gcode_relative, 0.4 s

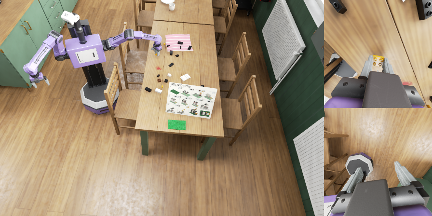R 398 -431 959, 0 0 -100, 0 -100 0, 94. L 165 726 789, 0 0 -100, 91 42 0, 31. Base. Camera 1845 95 2431, -50 22 -84, 35 94 4

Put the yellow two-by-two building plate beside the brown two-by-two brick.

T2 G91 G1 X88.5 Y-33.7 Z5.7 A0.0 B-0.1 C-8.6 S0.0
